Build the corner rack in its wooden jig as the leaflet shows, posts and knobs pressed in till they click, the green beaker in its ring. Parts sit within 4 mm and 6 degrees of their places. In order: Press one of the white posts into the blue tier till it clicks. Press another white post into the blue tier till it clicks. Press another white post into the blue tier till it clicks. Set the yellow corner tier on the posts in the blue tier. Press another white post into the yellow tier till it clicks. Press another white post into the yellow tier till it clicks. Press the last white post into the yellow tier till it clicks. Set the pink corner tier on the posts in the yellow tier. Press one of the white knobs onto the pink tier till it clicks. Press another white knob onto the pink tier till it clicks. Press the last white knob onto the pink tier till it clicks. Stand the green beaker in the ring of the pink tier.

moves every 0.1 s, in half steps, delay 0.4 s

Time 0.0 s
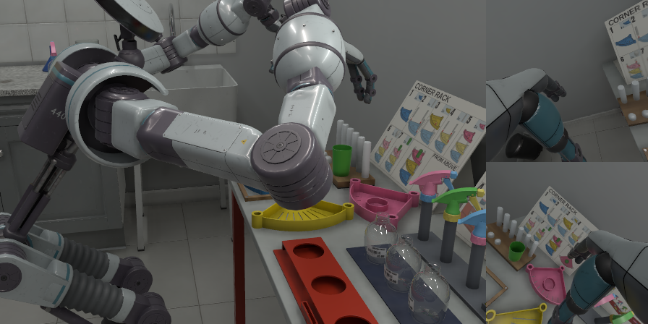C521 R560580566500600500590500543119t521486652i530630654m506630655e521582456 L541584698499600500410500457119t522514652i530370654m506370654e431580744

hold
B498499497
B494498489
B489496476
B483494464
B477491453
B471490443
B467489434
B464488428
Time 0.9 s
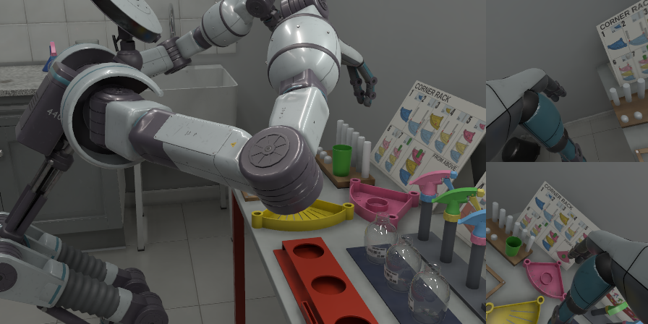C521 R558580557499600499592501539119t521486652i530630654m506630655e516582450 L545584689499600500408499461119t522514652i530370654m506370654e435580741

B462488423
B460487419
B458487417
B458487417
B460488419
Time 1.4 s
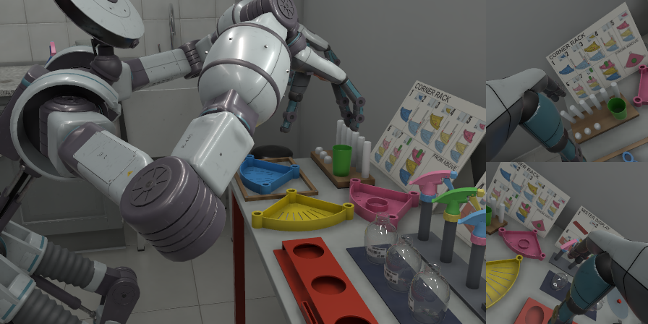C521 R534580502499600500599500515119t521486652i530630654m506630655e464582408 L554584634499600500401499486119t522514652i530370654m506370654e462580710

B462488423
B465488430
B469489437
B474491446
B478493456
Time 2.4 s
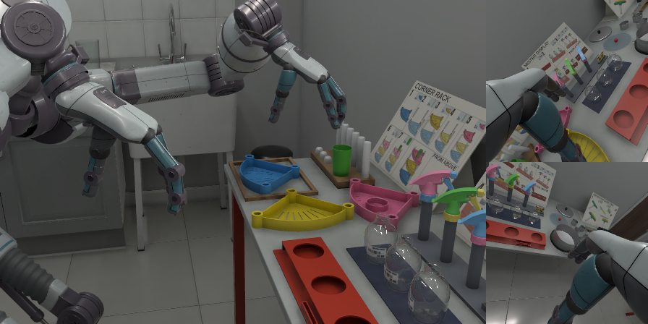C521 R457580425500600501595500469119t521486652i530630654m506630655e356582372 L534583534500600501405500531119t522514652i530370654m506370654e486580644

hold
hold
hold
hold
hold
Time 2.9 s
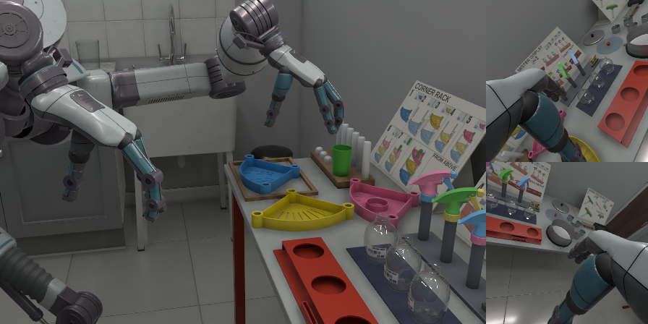C521 R453580422500600500594500466119t521486652i530630654m506630655e347582371 L532584529500600501406499534119t522514652i530370654m506370654e487580639

hold
R500494500 L500494500e504514490
R497478501e520508503 L498478499e509534470
R497462501e529508506 L498460499e511538455
R500456500500500500500e531498507 L500452500e508530449
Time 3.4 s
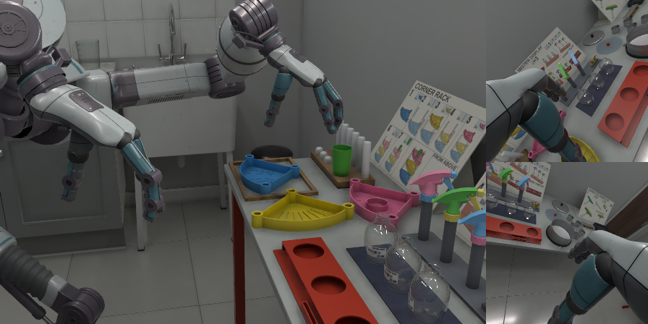C521 R453580422500600500594500466119t521486652i530630654m506630655e347582371 L532584529500600501406500534119t522514652i530370654m506370654e487580639

R501454498e524484507 L500454500e505522449
R500462500e519484507 L500464500e502522450
R501478498e516494505 L503482499e502530450
R503496499e512504503 L503500499e501534463
R503504499
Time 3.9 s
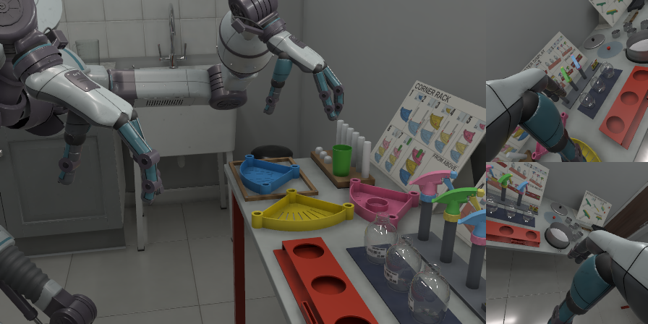C521 R452571422500600500594500466119t521486652i530630654m506630655e352581373 L532574529500600500406500534119t522514652i530370654m506370654e488587629

hold
hold
hold
hold
Li501500500
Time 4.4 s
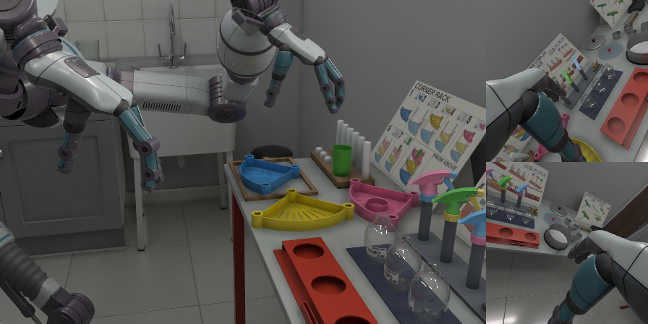C521 R453569422500600500594500466119t521486652i530630654m506630655e354581373 L532572529500600500406500534119t522514652i530370654m506370654e489592622

Li502500500m502500500
Li503500500m503500500
hold
hold
hold
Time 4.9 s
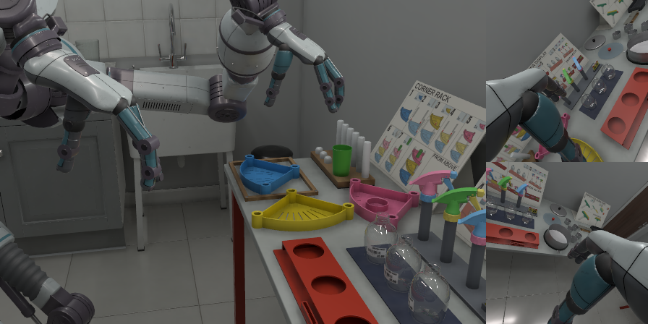C521 R453568422500600500594500466119t521486652i530630654m506630655e354581373 L532572529500600500406500534119t522514652i530371654m506370654e489592622

Li501500500
hold
L507504511500502500500t500497501i500506501m500503500e495492523
L519514530500506500500t500494501i500510501m500507500e486478557
L537524555500508500500t500491501i500511500m500510500e475470590
L547534573498510499500t500489501i500510500m500511500e467484597
L556540585497512501500t500489500i500510500m500511500
L559542588497514501500t500489500i500510500m500511500
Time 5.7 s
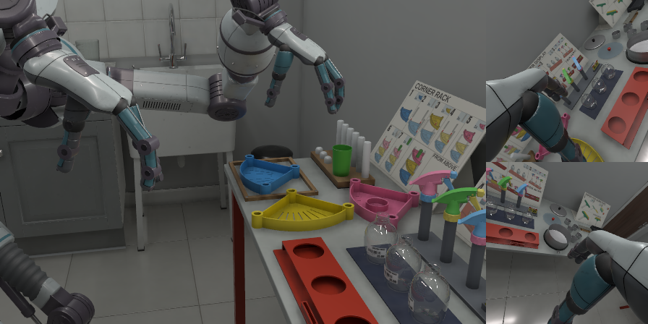C521 R453569422500600500594500466119t521486652i530630654m506630655e354581373 L533572530500600501406499535119t522512652i533375655m509372654e488592623

L561544591500514500500t500490500i500511500m500511500
L561542591498514499500t499490500i500511500m500511500
L560542590498514499500t500489500i500511500m500511500
L560544590498514499500t500490500i500511500m500511500e468526541
L560544590501514498500t500491500i500511500m500511500e472520534
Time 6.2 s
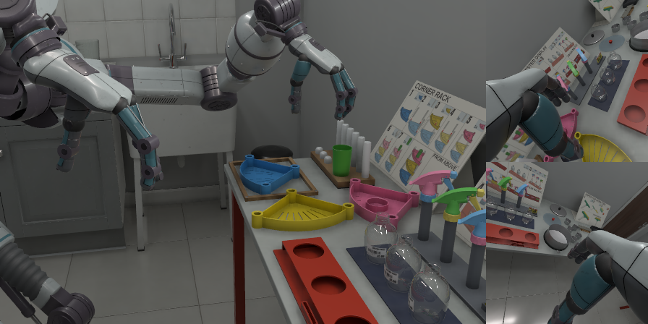C521 R453568422500600500594500466119t521486652i530630654m506630655e354581373 L546581549500600501410499545084t522495653i533392655m509389654e481590644

L560544590500514500500t500491500i500511500m500511500e475512534
L560542590500514500500t500491500i500505500m500511500
L560544590501514498500t500490500i500505500m500505500
L560542590501514498500t500491500i500503500m500505500
L558544589500514500500t500494499i500505499m500504499
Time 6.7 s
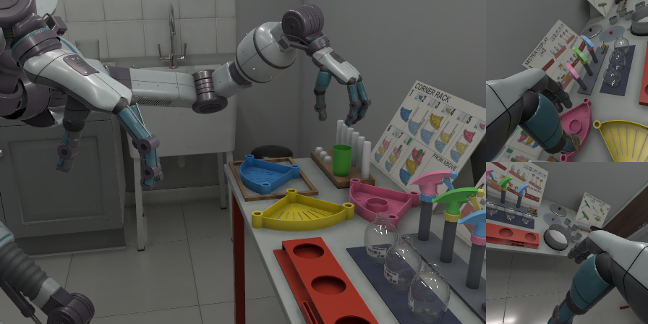C521 R453568422500600500594500466119t521486652i530630654m506630655e354581373 L563594574500600500418500557049t521479654i533411655m509408655e471596658

L560542590500514500500t500500499i500501500m500501500
L560544590501514498500t500499500m500501500
L557540584501512498500t501491498i500504499m500504499
L552536576501512498500t500500501i501500500m500501500
L541534560501510498500t500499500i500501500
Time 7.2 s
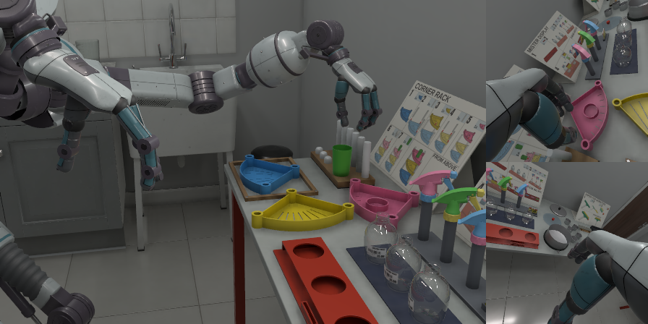C521 R453568422500600500594500466119t521486652i530630654m506630655e354581373 L577604595499600500425500566030t522468653i533417654m509417654e469597661

L525536539t499503501i500498501e502496497
L511530516e499500502
L503514507t500501500i500499500
hold
hold
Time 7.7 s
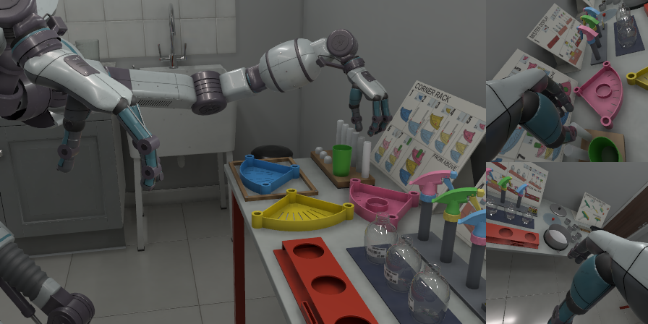C521 R453568422500600500594500466119t521486652i530630654m506630655e354581373 L590615614500600499433500574028t522466653i534418654m509418654e472596657

hold
L499514497t500499500i500501500
L496530495
L498538496
L498536499
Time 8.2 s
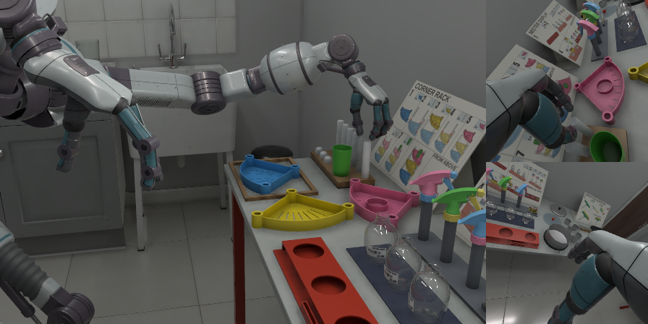C521 R453568422500600500594500466119t521486652i530630654m506630655e354580373 L590616615500600500433500574029t521467653i534417654m509417654e471597657

L500532500
L500528500
L500516500
hold
hold
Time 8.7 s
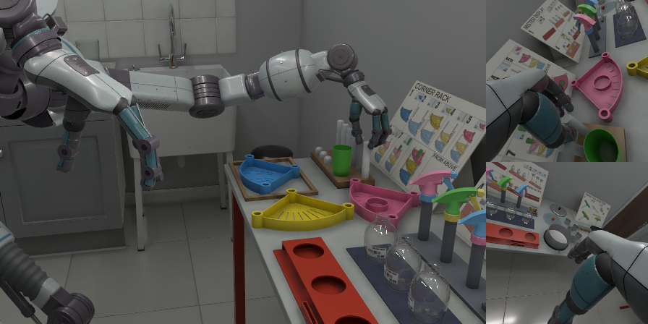C521 R453568422500600500594500466119t521486652i530630654m506630655e354580373 L590624614500600500433500574028t522466653i534418654m509417654e470600658

L500500500t500499500i500501500m500501500
Lt500496500i500505500m500504500
Lt500496500
Lt500496500i500505500m500504500
Lt500496500i500505500m500504500
Li500505500m500504500
Lt499496500i500505500m500504500
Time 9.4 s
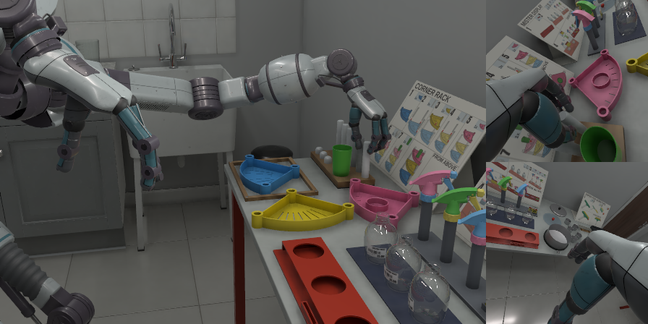C521 R453568422500600500594500466119t521486652i530630654m506630655e354580373 L590627614500600500433500574026t522465653i534419655m509419654e469601658

Lt500501500i500503500m500505500
Lt501492498i499504499m500503499
Lt502482494i498507497m500507496
Lt502479493i498507497
Lt502483494
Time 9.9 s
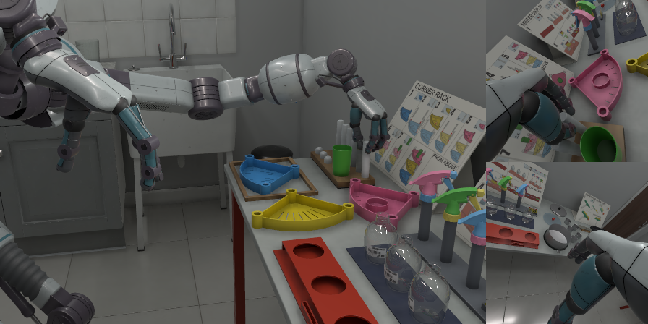C521 R453568422500600500594500466119t521486652i530630654m506630655e354580373 L590627614500600500433500574014t521460653i534427655m509425655e469601658

Lt502482495i499509497m499509497
hold
Li498510497
L500496500t502481494m500510496
L500476500
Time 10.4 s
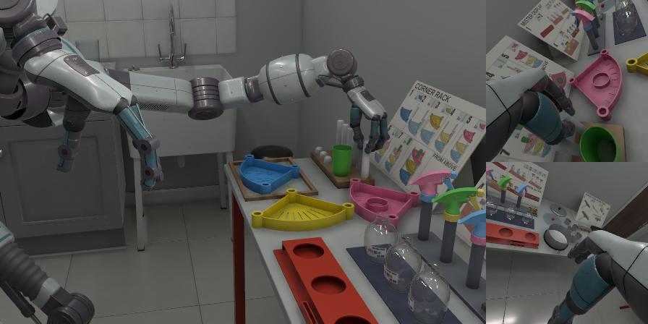C521 R453568422500600500594500466119t521486652i530630654m506630655e354580373 L590627614500600500433500574011t522458652i533428654m509425654e469601658

L500450500t502480493i498510496m500510495
L497422498
L490406496503502499500t502479493i498511496m499511495
L476398493
L461404488500502500500t502478492e496466518
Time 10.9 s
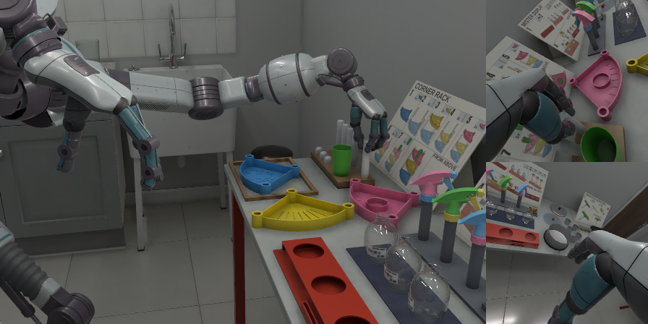C521 R453568422500600500594500466119t521486652i530630654m506630655e354580373 L590625614500600500433500574011t522458653i533428655m509425654e470601658

L436430482e475482541
L410462478499502502500t503477492i498512496m500512495
L396492474
L395506473
L393516472
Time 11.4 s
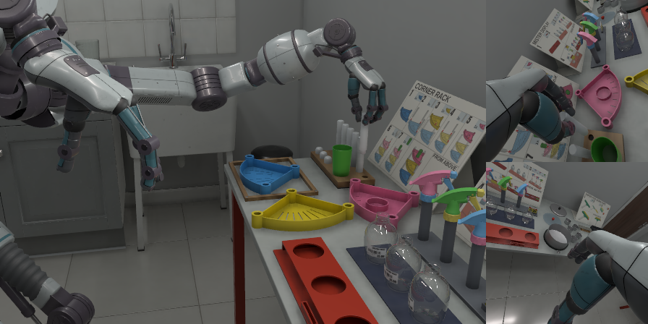C521 R453568422500600500594500466119t521486652i530630654m506630655e354580373 L586603613501600501434500575010t521457653i534428654m508425654e471593659

L393522472498502503500
L393526472e430486565
L396530471496504502500e428474564
L396528471
L395528473
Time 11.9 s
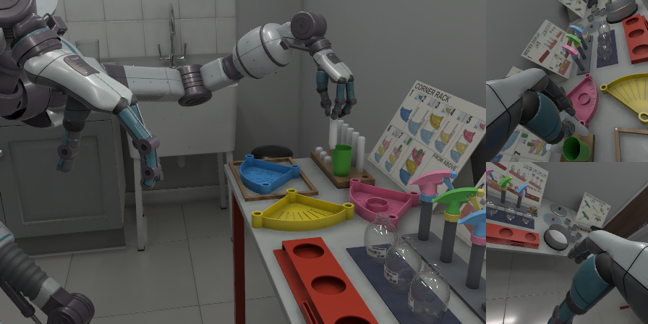C521 R453568422500600500594500466119t521486652i530630654m506630655e354581373 L561599607501600501434500575010t522457653i534429655m509425654e457594676

L396528474499502502500
L401528475
L416530477
L433532483
L464534490
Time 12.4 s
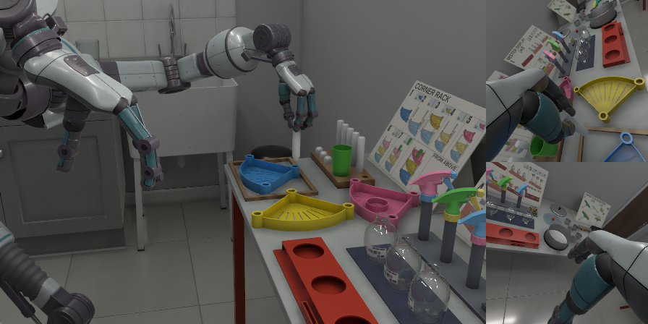C521 R453568422500600500594500466119t521486652i530630654m506630655e354581373 L534606600501600501435500576010t522457653i534429655m509425654e438587692

L488532497
L500526500
L500516500
L500510500499502502500
L500508500
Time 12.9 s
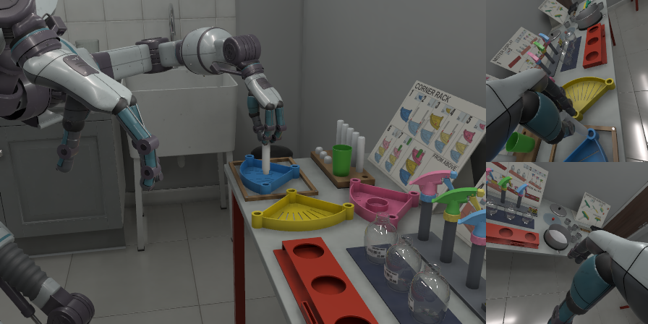C521 R452568422500600500594500466119t521486652i530630654m506630655e354581373 L514614595501600501436500577010t522457653i534429655m509425654e425572700

L500506500
hold
hold
hold
L501500498
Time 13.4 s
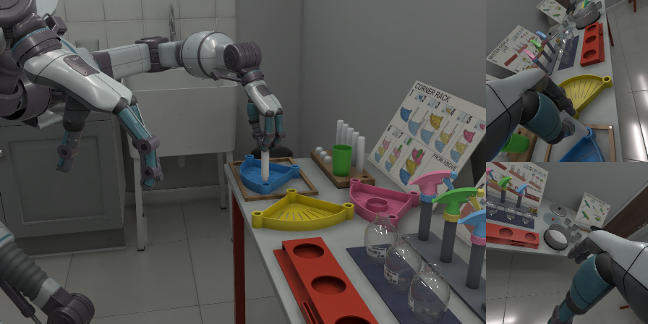C521 R453568422500600500594500466119t521486652i530630654m506630655e354581373 L514618595500600500437500577010t522457653i534429655m509425654e425573701

L503502495
L504504493
L503508495
L501512498
L499512502
L499512502
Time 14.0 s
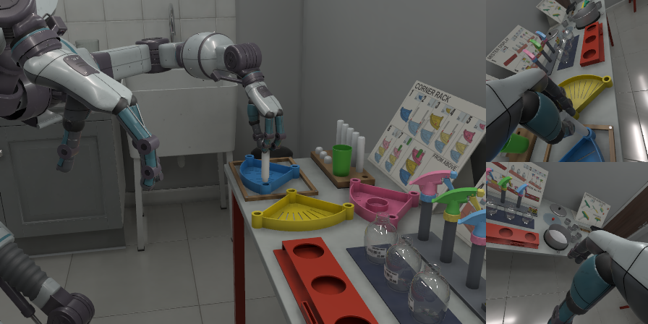C521 R453568422500600500594500466119t521486652i530630654m506630655e354581373 L515618594500600500437500577010t522457653i534429655m509425654e425573700

L500510500
L500512500
L502512501t504477492m499513494
L500512500
L500512500
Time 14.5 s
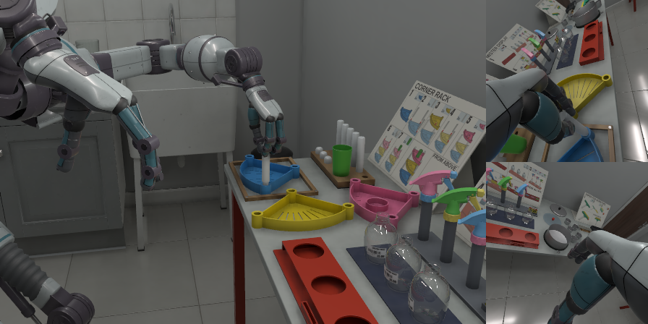C521 R453568422500600500594500466119t521486652i530630654m506630655e354581373 L515621594500600500437500577010t522457653i534429655m509425654e425574700

L500514500
L500518500
L500522500
L502502501500500500500
Lt502476491m499511495
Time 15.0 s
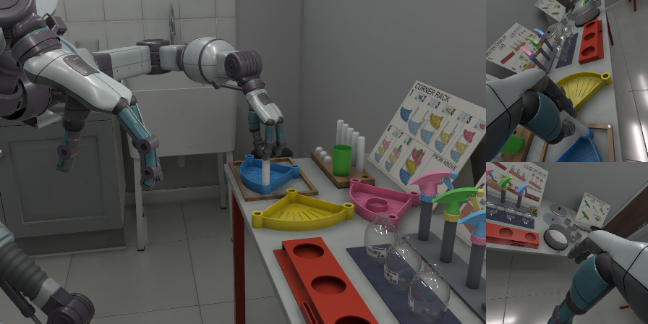C521 R453568422500600500594500466119t521486652i530630654m506630655e354581373 L515623594500600500437500577010t522457653i534429655m509426654e425574700

hold
hold
hold
hold
Lt502482494i498509496m500509496
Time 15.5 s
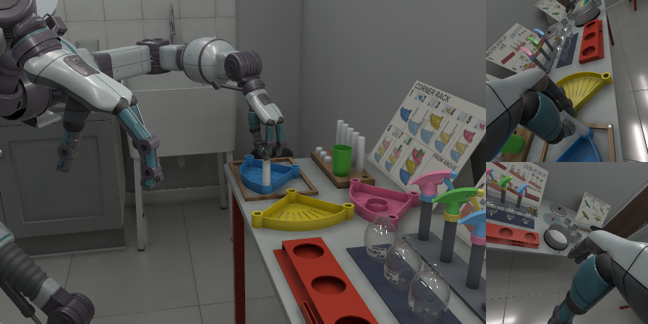C521 R453568422500600500594500466119t521486652i530630654m506630655e354581373 L515623594501600500437500577010t522457653i534429655m508426654e425574700

Lt501494498i499503499m500503499
Lt500501500i500499500m500499500
hold
Li500499500m500499500
Lt500501500i500499500m500499500
Lt500503500i500497500m500497500
Lt500507500i500491500m500493500
Lt500507500i499489500m501491500
Lt500504500i500494500m501495500
Lm501500500
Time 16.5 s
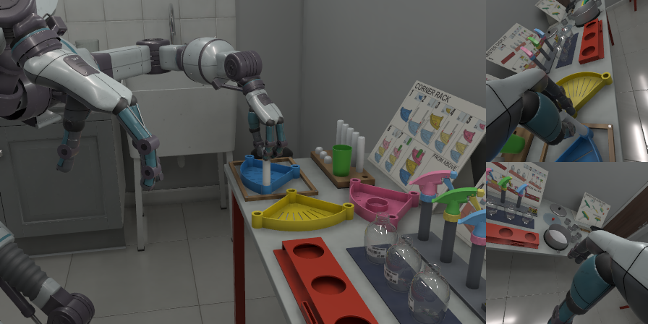C521 R453568422500600500594500466119t521486652i530630654m506630655e354581373 L515624594501600500437500577016t522460653i534426655m508423654e425574700

Li500501500
Lm500502500
hold
hold
L500472500t500501500i500499500m500499500
L503448502
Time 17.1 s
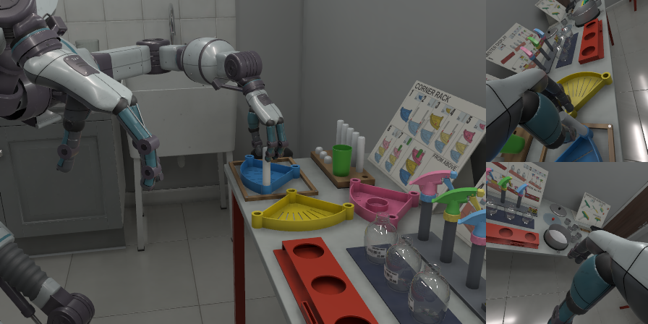C521 R453568422500600500594500466119t521486652i530630654m506630655e354581373 L515624594501600500437500577028t521466653i534418655m509418654e425574700

L524436510500496500500
L549446520500494500500
L580468535499492502500
L598492543502490501500
L607506547502488501500
L607508547503488499500
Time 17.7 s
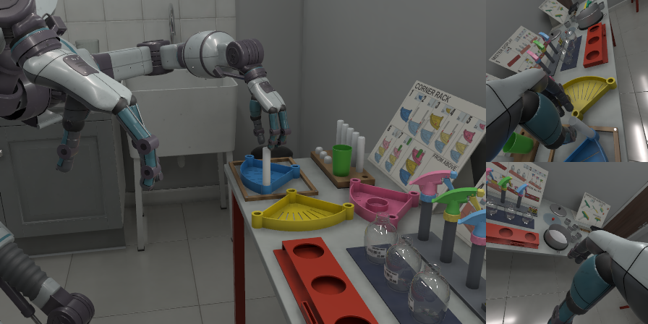C521 R452568422500600500594500466119t521486652i530630654m506630655e354581373 L518614595501600500435500576030t521467653i534417655m509417654e426575700

L607506547501488498500
L607506547501488498500e553536455
L608506550501488498500e554526453
L608506550503488499500e557520448
L609506548504488498500
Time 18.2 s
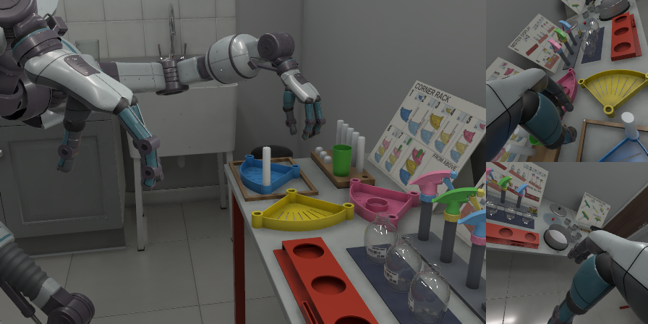C521 R453568422500600500594500466119t521486652i530630654m506630655e354581373 L546612607499600499428500569030t521467653i534417655m509417654e441592689

L606506546504488498500
L598506543502488497500
L588508540502488497500
L564516530
L538522518504496498500
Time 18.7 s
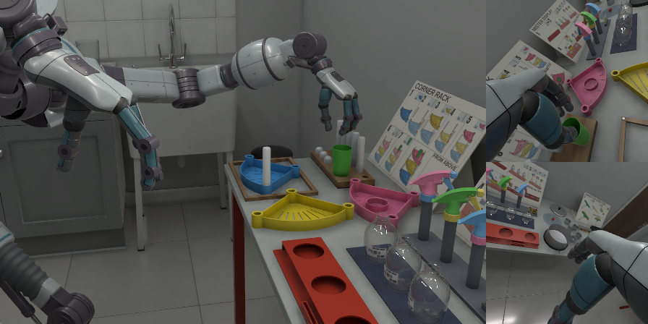C521 R453568422500600500594500466119t521486652i530630654m506630655e354580373 L571613618499600499422499563030t521467653i534417655m509417654e454597678

L516518508
L505506503502498497500
hold
L499500502
L500504500t500499500i500501500m500501500
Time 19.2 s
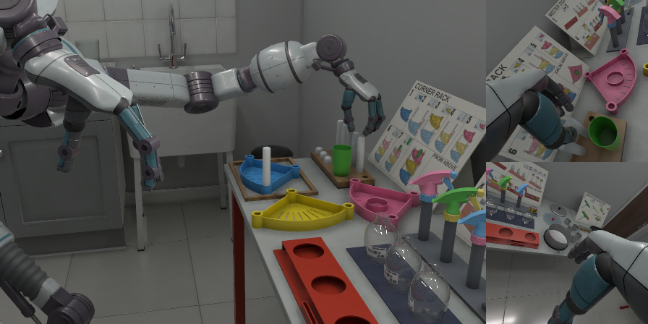C521 R453568422500600500594500466119t521486652i530630654m506630655e354580373 L588617626499600500418499558030t521467653i534417655m509417654e465598665

L503516499t500497500i500502500
L504528500t500499500i500501500
L503534499
L502532501
L500530500
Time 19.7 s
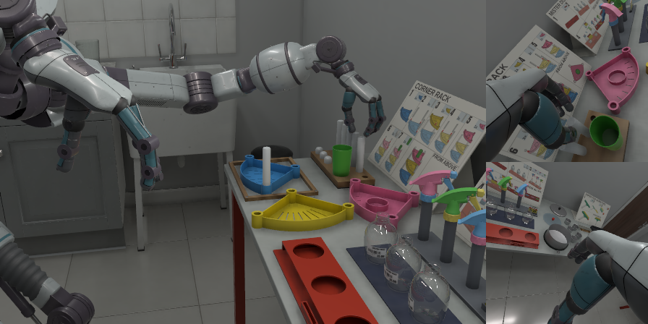C521 R453568422500600500594500466119t521486652i530630654m506630655e354580373 L588618626500600500418500557029t521466653i534417655m509417654e464599666

L500526500
L500516500
hold
hold
Lt500499500i500502500m500501500
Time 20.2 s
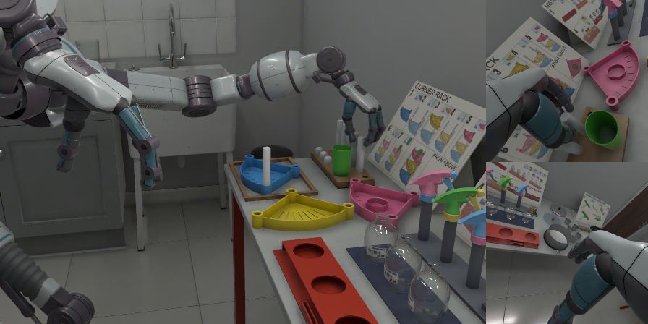C521 R453568422500600500594500466119t521486652i530630654m506630655e354580373 L588626626500600500418500557028t521466653i534418655m509417654e463602666

Lt500496500i500506500m500505500
hold
Lt500496500i500506500m500505500
Lt500497500i500506500m500505500
Lt500497500i500506500m500505500
Lt500496500i500504500m500505500
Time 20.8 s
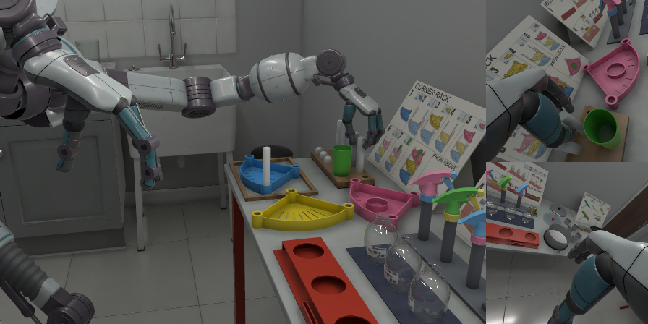C521 R453568422500600500594500466119t521486652i530630654m506630655e354580373 L588627626500600500418500557023t521464653i534421655m509420654e463602666

Lt499500500m500501500
Lt501490497i499506498m500503498
Lt502481494i498510496m499507496
Lt503474491i497513495m499511495
hold
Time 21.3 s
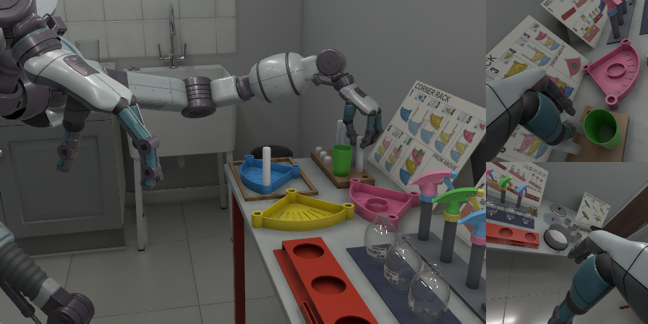C521 R453568422500600500594500466119t521486652i530630654m506630655e354580373 L588627626500600500418500557014t521462654i534428655m509426655e463602666

Li497513495m499511495
Lt503476492
hold
L500496500
L500476500
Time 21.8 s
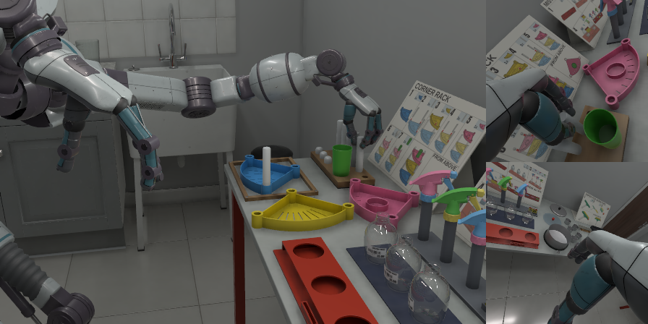C521 R453568422500600500594500466119t521486652i530630654m506630655e354580373 L588627626500600500418500557011t521459653i534429655m509427654e463602666

L500450500
L498424499e513468498
L496408500500502500500e515460498
L487398502500506500500
L474402500500508500500
L444430503500510500500
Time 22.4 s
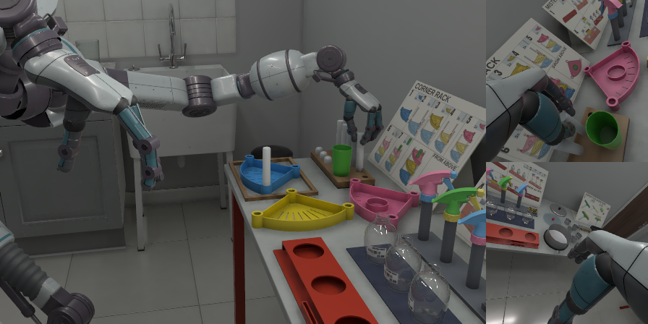C521 R453568422500600500594500466119t521486652i530630654m506630655e354580373 L588620626500600500418500557011t521459653i534429655m508427654e464599666

L414462506500510500500
L396492509499510502500
L392506509499510502500e415492582
L394522508499510502500e407478584
L397534507499510502500e400460584
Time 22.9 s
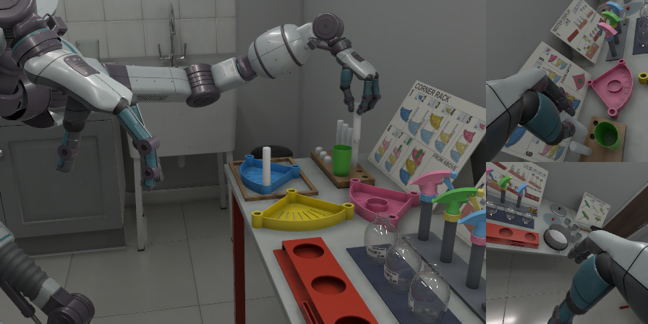C521 R453569422500600500594500466119t521486652i530630654m506630655e354581373 L580599626501600500422500562011t521459653i534429655m508427654e461592672

L401546508498510503500
L409552508498510503500
L429552506
L449550504496506502500
L471544501
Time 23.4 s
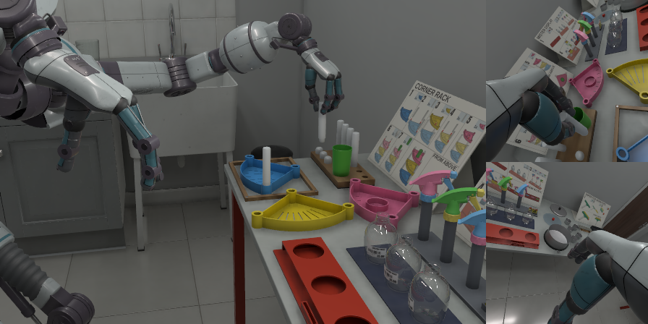C521 R453568422500600500594500466119t521486652i530630654m506630655e354581373 L556602628502600501426500568011t521459653i534429655m508427654e442588689

L490536501
L499526502
L502516501
L500510500
L500508500
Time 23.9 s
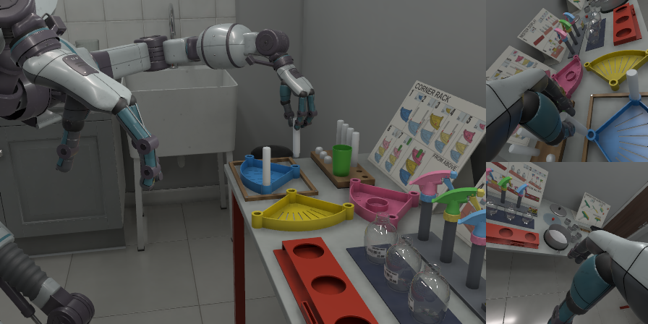C521 R453568422500600500594500466119t521486652i530630654m506630655e354581373 L539614629501600500431500572011t521459653i534429655m508427654e423570701

L500506500
hold
hold
hold
hold
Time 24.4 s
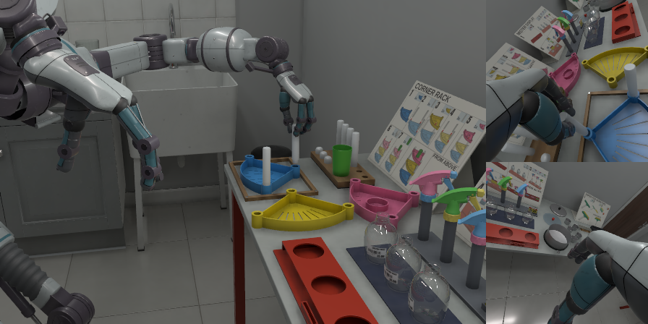C521 R453568422500600500594500466119t521486652i530630654m506630655e354581373 L539618629500600500431500572011t521459653i534429655m508427654e423570701

L499502497
L498504496
L498508499
L500510500
L500514500
L500514500
L500512500
